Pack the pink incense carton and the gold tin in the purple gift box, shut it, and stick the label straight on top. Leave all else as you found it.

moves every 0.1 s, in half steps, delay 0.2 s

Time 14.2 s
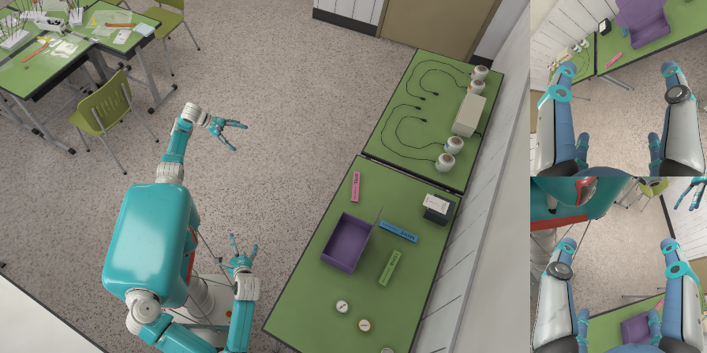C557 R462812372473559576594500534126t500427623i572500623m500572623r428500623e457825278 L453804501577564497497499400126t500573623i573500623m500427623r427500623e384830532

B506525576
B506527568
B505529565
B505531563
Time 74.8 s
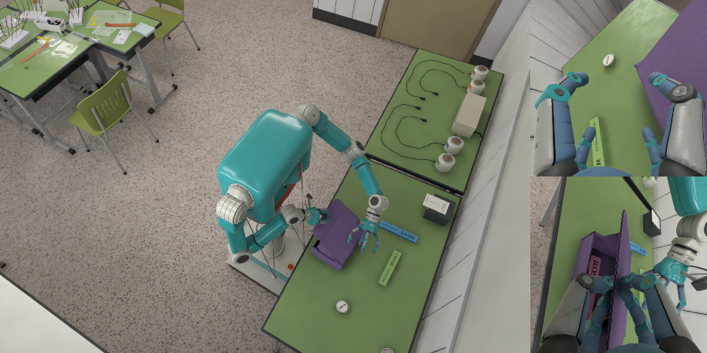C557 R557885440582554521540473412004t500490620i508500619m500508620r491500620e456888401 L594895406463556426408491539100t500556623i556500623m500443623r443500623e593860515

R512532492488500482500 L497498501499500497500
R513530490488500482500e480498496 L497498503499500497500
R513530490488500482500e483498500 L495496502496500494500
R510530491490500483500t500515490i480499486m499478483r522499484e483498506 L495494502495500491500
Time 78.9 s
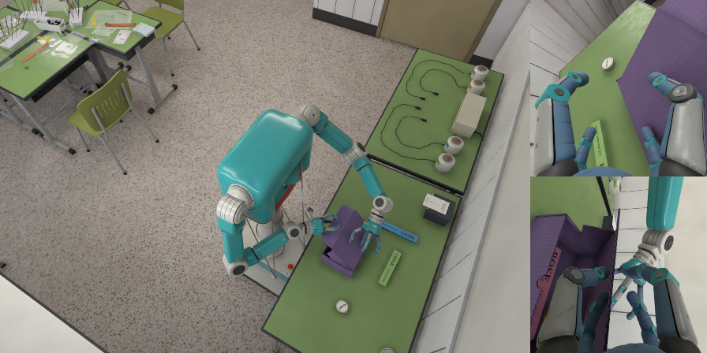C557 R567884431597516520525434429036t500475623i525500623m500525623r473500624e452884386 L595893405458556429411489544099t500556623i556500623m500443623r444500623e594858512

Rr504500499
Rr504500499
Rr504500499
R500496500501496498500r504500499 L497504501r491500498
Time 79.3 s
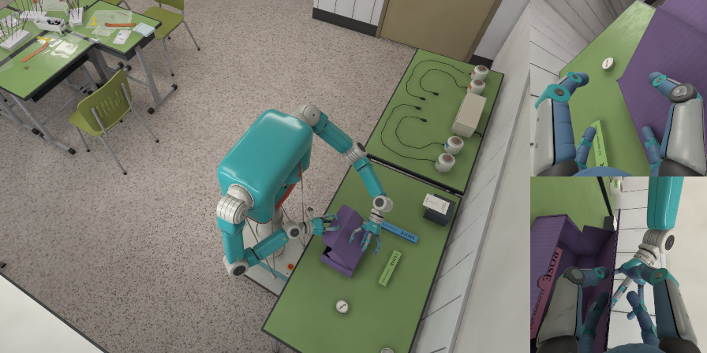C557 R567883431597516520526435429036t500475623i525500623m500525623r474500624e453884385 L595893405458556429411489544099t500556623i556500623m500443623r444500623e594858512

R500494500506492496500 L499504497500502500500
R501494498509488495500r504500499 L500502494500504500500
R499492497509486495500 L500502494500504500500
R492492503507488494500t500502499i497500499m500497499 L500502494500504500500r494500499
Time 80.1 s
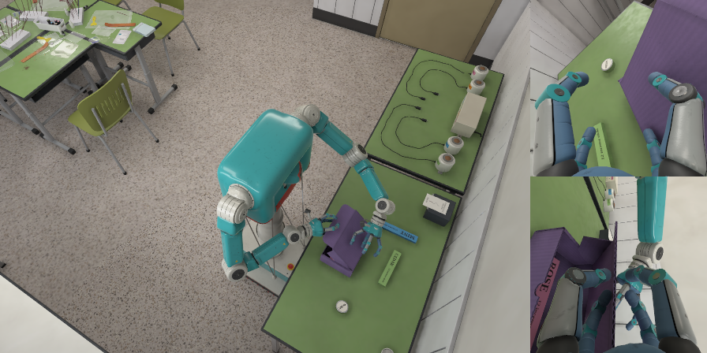C557 R565882433594510532531439427023t500481621i518500621m500517620r482500621e452882380 L595894403455557431413489547099t500556623i556500623m500443623r439500622e594857508

Rt500487507i515500507m500515507r486500506 Lr503500501
R497498503t500483509i518500508m500518508r483500507 Lr505500501
Rt500484508i519500509m500520509r481500508
Rt500495502i507500503m500507503r494500503
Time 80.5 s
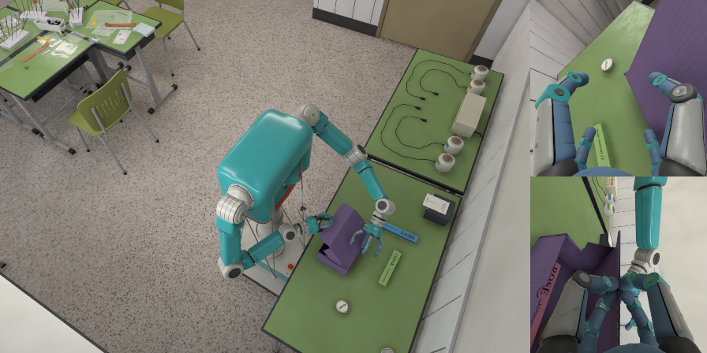C557 R560881435594509533531439427014t500486619i513500619m500513619r486500620e448882382 L595894403455557431413489547100t500556623i556500623m500443623r439500623e593857507

R498498499t500493500i506500500m500506500r494500500 L496498500498502499500r502500500
Rt500495499m500503498r497500498 L488498502499504497500
Ri503500499 L483496504499504497500
Rm500501499 L483496506497504497500
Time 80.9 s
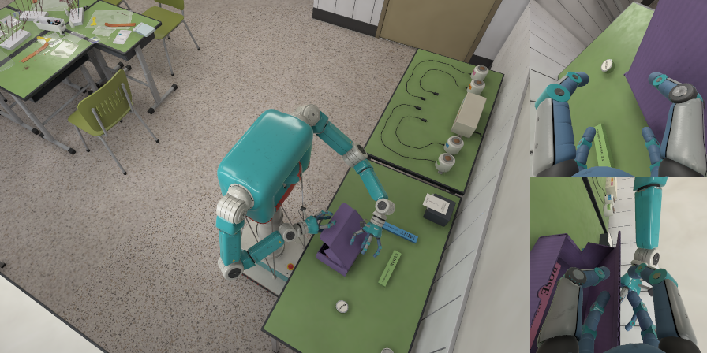C557 R560881435594509533531439428039t500474623i526500624m500527624r473500624e447882382 L595894403455556431413489548100t500556623i556500623m500443623r443500623e593857507

L484498507497502497500
L485498505498502495500
R497498501 L488496504497504497500
R497498503
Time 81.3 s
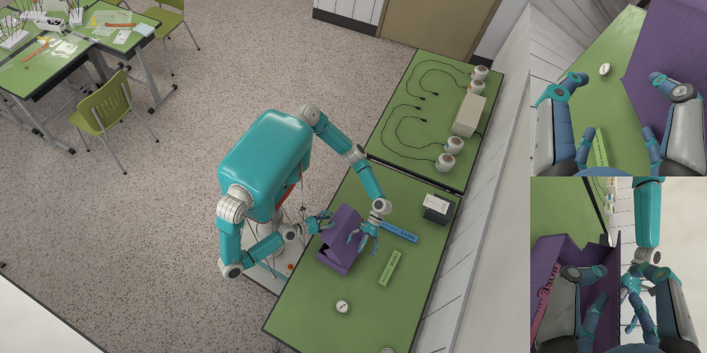C557 R560881435594509533531439427044t500471623i528500623m500528623r471500623e447882382 L591894404455556431414492550100t500556623i556500623m500443623r443500623e593858509

R491496507 L497498501500500500500
R481494514
R475494520
R472494521
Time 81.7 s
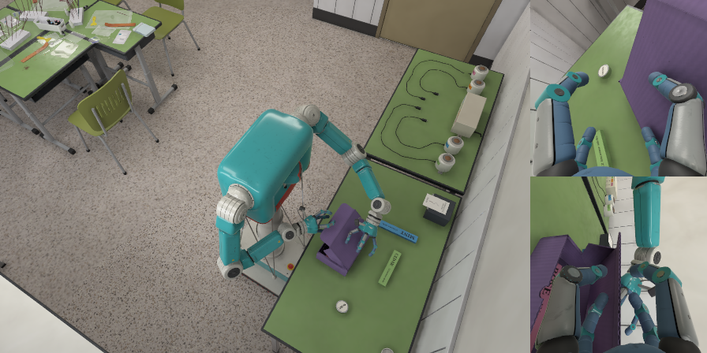C557 R560881436594509533531439427044t500471623i528500623m500528623r471500623e447882382 L590894404454556431415494551100t500556623i556500623m500443623r443500623e593859510

R479494515e487500505
Re496498498 Le506494502
hold
hold
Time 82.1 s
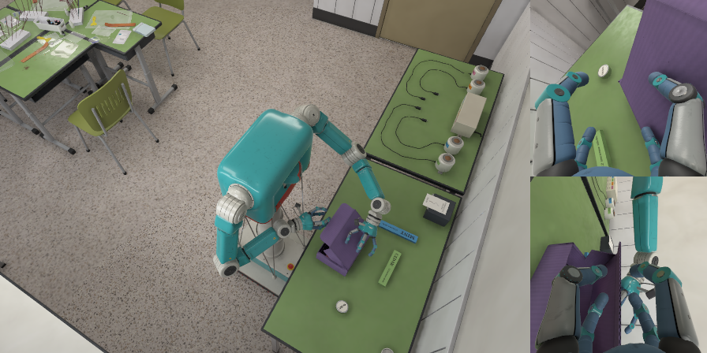C557 R554880440594509533531439427044t500471623i528500623m500528623r471500623e442883385 L590894404454556431414494551100t500556623i556500623m500443623r443500623e593859510

hold
R499494502503504508500t500505500i494500500m500496500r504500500
R500490500507506516500
R502488501509508521500t500505500i494500500m500496500r504500500
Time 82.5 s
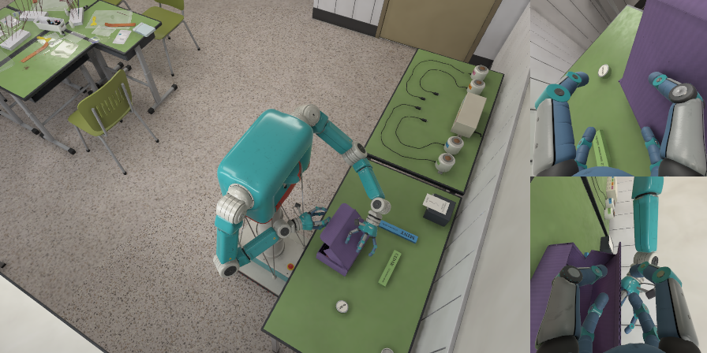C557 R554880440594510532531439427043t500472623i528500623m500528623r471500623e442883385 L590894404454556431414494551100t500556623i556500623m500443623r443500623e594858510

R502488501510510523500t500505500i494500499m500496500r504500500 L499498502499500497500
R502488501510510523500t500504500i494500499m500496500r504500500
R502488501509510525500t500505500i495500500m500496500r504500500
R502486501509512525500t500505500i496500500m500495500r504500500
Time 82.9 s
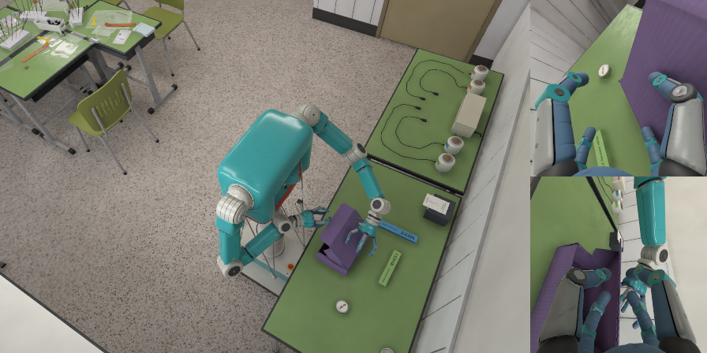C557 R555879439594521528535448422033t500478623i522500623m500524623r475500623e446883384 L590894404455556431414494551100t500556623i556500623m500443623r443500623e594858510

R504486502510512523500t500505500i496500500m500495500r504500500
R502488501510510523500t500505500i495500500m500495500r505500500
R502488501510510523500t500505500i495500500m500495500r505500500e541506517
R502488501509510525500t500505500i495500500m500495500r505500500e544504520 L498496499498500499500
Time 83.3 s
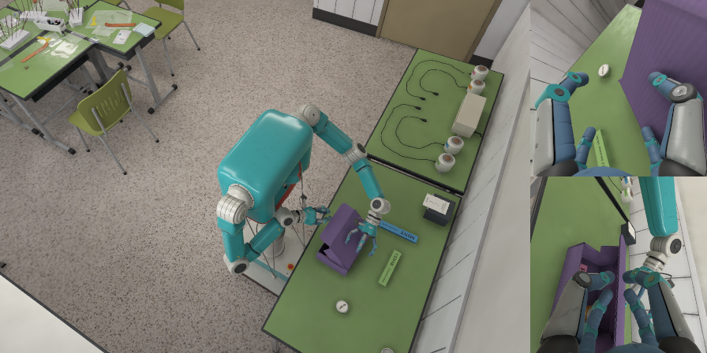C557 R556877439590538522537462415020t500484623i516500623m500518623r480500623e453885388 L590894404455556431414495551100t500556623i556500623m500443623r443500623e594858510

R504486500509510525500t500505500i495500500m500495500r505500500e543504526
R504486500510512523500i496500500m500495500r505500500e544504529
R502488501510512523500m500495500r505500500
R503488499510510523500m500496500r505500500 L499498502
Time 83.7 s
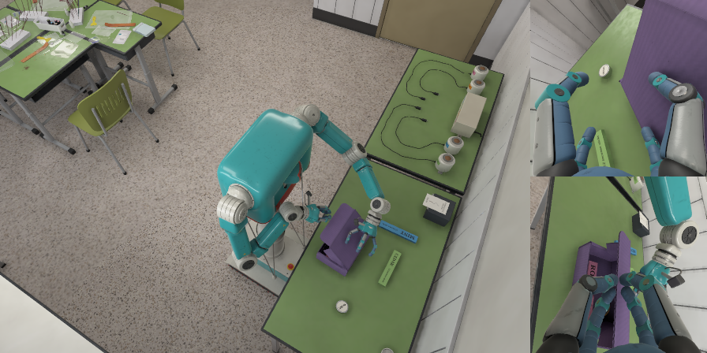C557 R557875439583553519536476410009t500491623i510500623m500513623r486500623e462886393 L590894404455556430414495551100t500556623i556500623m500443623r443500623e593858511

R505488498510510523500t500505498i493500497m500494497r506500497
R512494492506508517500t500501500i499500500m500499500r502500500
R521500485503504510500r501500500
R529506477502502505500t500499500 L497498501499500497500
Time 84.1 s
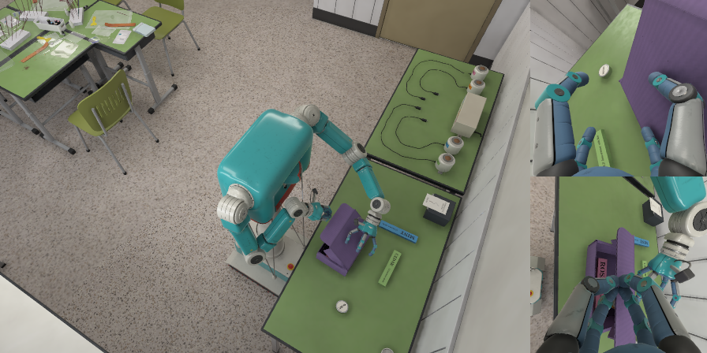C557 R558873438574565517532488406002t500493623i508500623m500508623r491500622e472886399 L590894404455556430414495551100t500556623i556500623m500443623r443500623e593858511

R531508476m500499500
R524514484
R509520493499500497500
R497526501494500493500 Lt500501500
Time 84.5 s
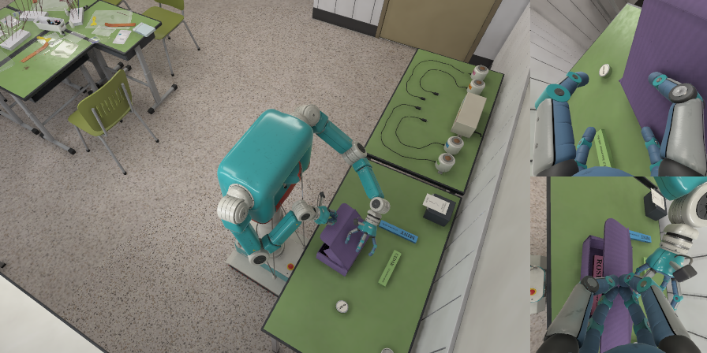C557 R563875434572567517531491405004t500491623i509500624m500509624r491500623e476885399 L590894404456556430414497551100t500556623i556500623m500443623r443500623e594858511

R491532505492500488500
R491534505490500483500e452506491
R494534504486500481500e453504489
R498532499484500481500
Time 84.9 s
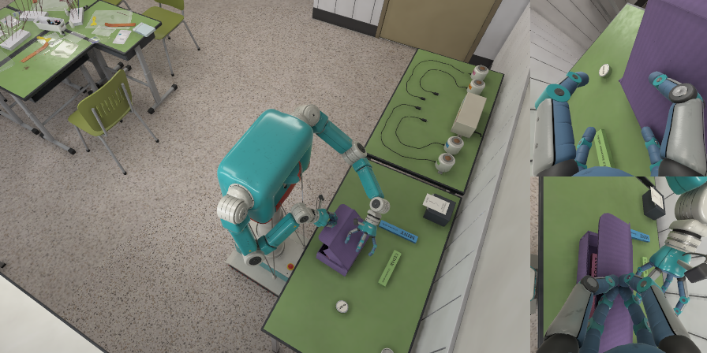C557 R564881434576563514530485406004t500491623i509500624m500509624r492500623e471886398 L590894404456556430414497551100t500557623i556500623m500443623r443500623e593858511

R503532497485500479500
R506530496485500479500 L497496501499500497500
R509528493487500479500
R513528490487500479500 L497498501499500497500
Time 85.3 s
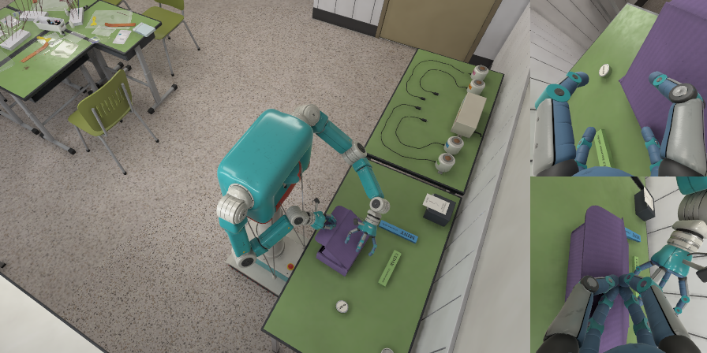C557 R564887434584554508527472408004t500491623i509500624m500509624r492500623e461887396 L590894404456556430414497551100t500557623i556500623m500443623r443500623e593858511

R516526487485500479500r500500501 L498500504497500497500
R516524487486500481500 L497500503495500496500
R513524490487500484500 L496498505496500494500
R507514494r499500500 L497496503
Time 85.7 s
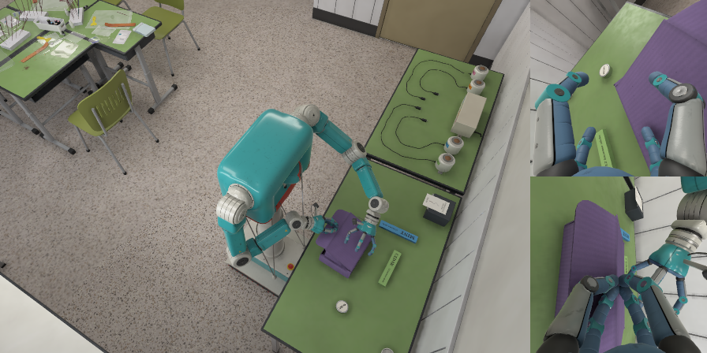C557 R567894432592539503521456413004t500491623i509500624m500509624r492500623e455887397 L589894405457556429414500552100t500557623i556500623m500443623r443500623e593859512

hold
R501498498501500498500
hold
Rr498500500
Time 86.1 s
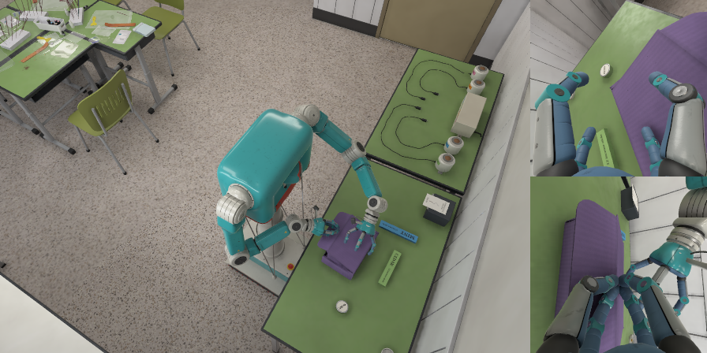C557 R568896431594534501519452414005t500491623i509500624m500509624r493500623e453888399 L589894405459556428414502551100t500557623i556500623m500443623r443500623e593859513

R499496502
R493488506e500500496
R484480513t500496500i504500500m500503500r494500501
R474480517496496494500t500488500i512500499m500512499r486500500
R467488523493494491500t500485500i516500500m500515500r483500500
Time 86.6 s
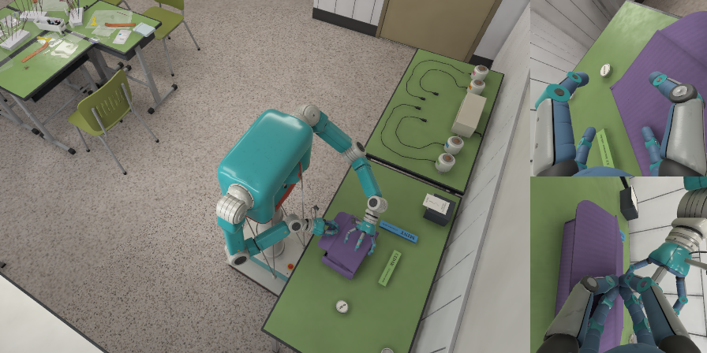C557 R568896431594534501518452414005t500491623i509500624m500509624r491500623e453888399 L589894405458556428414502552100t500557623i556500623m500443623r443500623e593859513

R461500527489490485500i513500500m500513500r487500500
R456510529487486479500r490500500 Lr499500500
R456516529486484475500r493500500
R460518525486484475500r494500500
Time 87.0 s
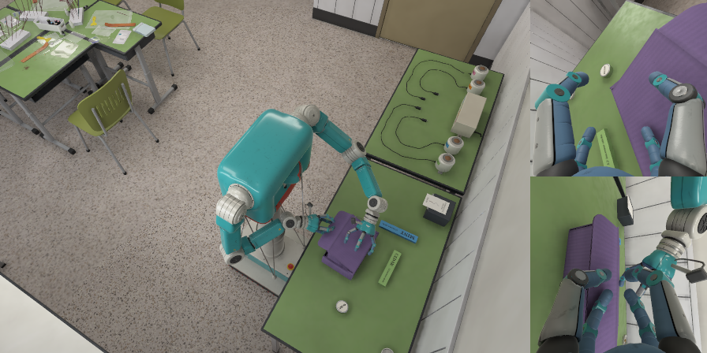C557 R563893435596529503518448417027t500479623i520500623m500520623r480500623e446888401 L589894405458556428414502552100t500557623i556500623m500443623r444500623e593859513

R477520514485482472500r500500501
R497526503483480472500r503500501
R503532499482480475500r503500500
R503530497484482476500 Lr498500500
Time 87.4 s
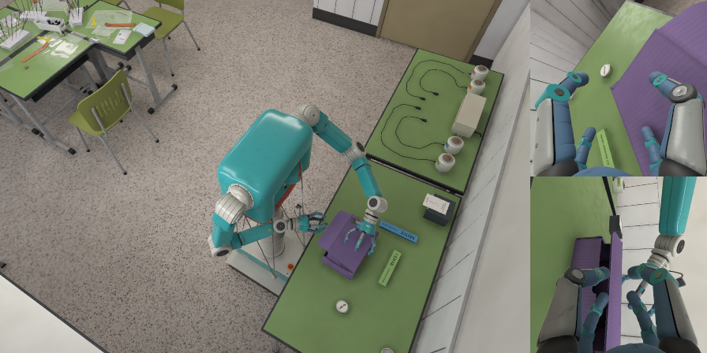C557 R554897441599509514517435426036t500475623i525500623m500525623r472500623e432886411 L589894405458556428414502552100t500557623i556500623m500443623r444500623e593859513

R504522495489486478500
R504514495492490484500r501500500
hold
hold
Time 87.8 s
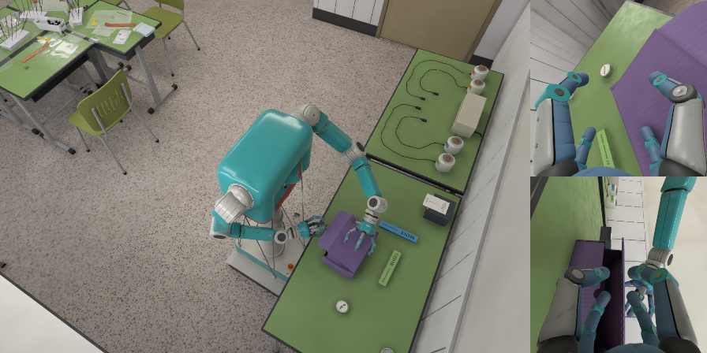C557 R555904440596495526513424436036t500475623i525500623m500525623r475500623e434885429 L589894405458556428414502552100t500557623i556500623m500443623r444500623e593859513

hold
Lr497500499
hold
hold
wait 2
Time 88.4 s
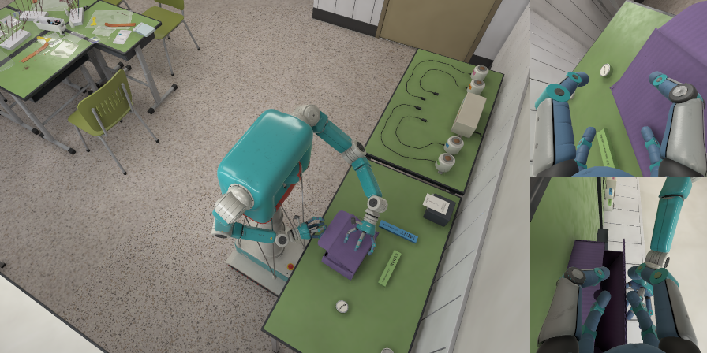C557 R555904440596492528512422438036t500475623i525500623m500525623r475500623e435885430 L589894405458556428414502552100t500557623i556500623m500443623r444500623e593859513

hold
R510488497 Lr497500500
R521480491503500503500
R528480485
R530486480 Lr496500500
R530490480
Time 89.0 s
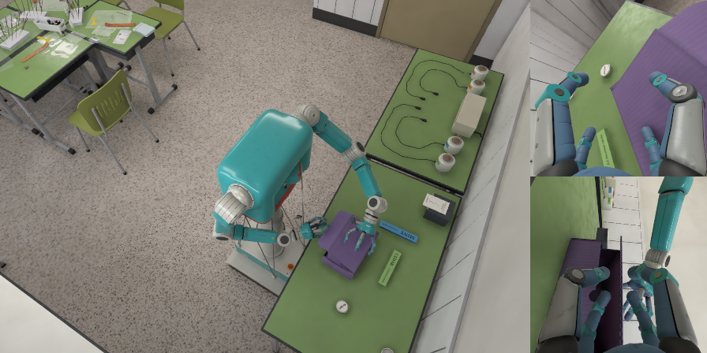C557 R558902439596493528513423437036t500475623i525500623m500525623r475500623e437886427 L589894405458556428414502552100t500557623i556500623m500443623r444500623e593859513

R527492481
R515494489
hold
Lr496500499
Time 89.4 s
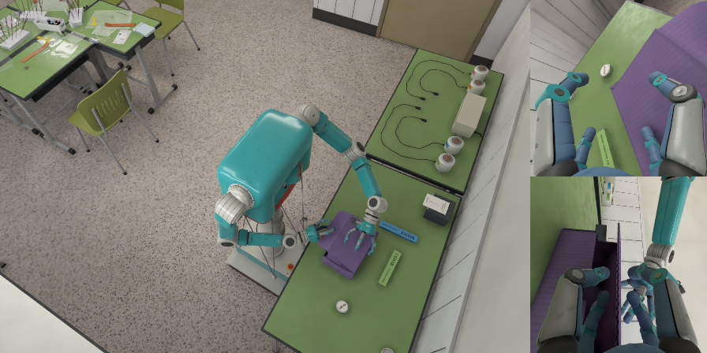C557 R564901434596493528513423437036t500475623i525500623m500525623r475500623e442888420 L589894405458556428414502552100t500557623i556500623m500443623r444500623e593859513

Rt500504500i495500500m500495500r504500500
Rt500505500r505500500
Rt500505500i495500500m500494500r505500500 Lr495500499
Rt500505500i494500500m500494500r505500500
Rt500505500i494500500m500494500r505500500
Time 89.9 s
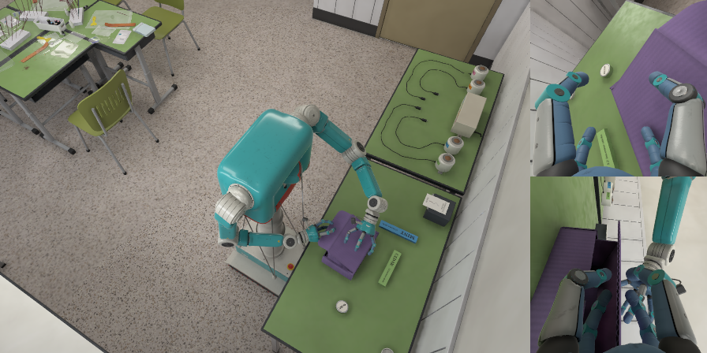C557 R564901434596493528513423437028t500479623i521500623m500521623r479500623e442888420 L589894405458556428414502552100t500557623i556500623m500443623r444500623e593859513

Rt500505500i494500500m500494500r505500500
Rt500505500i494500500m500494500r505500500
Rt500505500i494500500m500494500r506500500
Rt500505500i494500500m500494500r506500500
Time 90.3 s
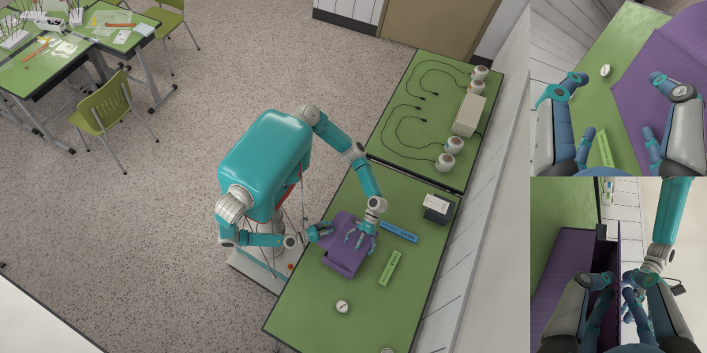C557 R564901434596493528513423437016t500485623i515500624m500515624r484500623e442888420 L589894405458556428414502552100t500557623i556500623m500443623r444500623e593859513

Rt500505500i494500499m500493499r506500500
Rt500505500i493500499m500499499r506500499
Rt500500499i499500499r506500499
Rt500505497i492500495m500490495r507500496 Lr494500500
